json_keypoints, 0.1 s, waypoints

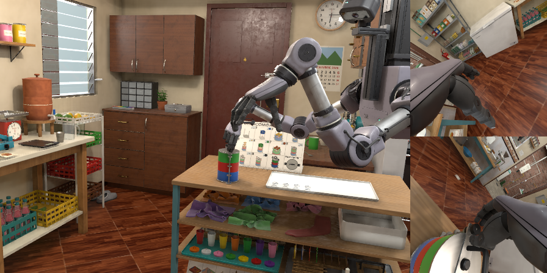R 585 -446 970, 26 -3 -97, 15 99 1, 32, tips 15 23 124, 23 70 125, 5 70 125, -11 40 66, -27 38 59. L 592 424 1214, 0 0 -100, -100 0 0, 96, tips 15 12 123, 26 -105 124, 5 -106 125, -16 -106 122, -40 -102 103. Base. Camera 742 1395 1357, -1 -98 -18, -100 1 4
{"right": {"points": [553.9, -441.6, 1085.8, 581.0, -471.1, 969.8, 589.0, -420.1, 970.1], "thumb": [15.3, 23.3, 124.4], "index": [22.5, 69.7, 125.2], "middle": [5.0, 70.0, 124.8], "ring": [-11.3, 40.3, 65.5], "little": [-27.1, 37.7, 59.5]}, "left": {"points": [592.5, 424.4, 1334.1, 534.5, 424.4, 1214.0, 650.5, 424.4, 1214.1], "thumb": [15.0, 12.0, 123.1], "index": [25.9, -105.4, 124.4], "middle": [5.0, -106.2, 125.3], "ring": [-16.1, -106.3, 121.7], "little": [-39.7, -102.0, 103.2]}, "base": [0.0, 0.0, 0.000]}

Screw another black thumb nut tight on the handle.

{"right": {"points": [553.3, -442.1, 1084.8, 580.7, -468.2, 968.8, 587.6, -424.2, 969.1], "thumb": [15.3, 28.3, 124.4], "index": [22.5, 65.7, 125.2], "middle": [5.0, 66.1, 124.8], "ring": [-11.5, 40.3, 65.7], "little": [-27.2, 37.8, 58.6]}, "left": {"points": [592.3, 424.6, 1333.6, 534.3, 424.6, 1213.6, 650.3, 424.6, 1213.7]}, "base": [0.0, 0.1, 0.000]}
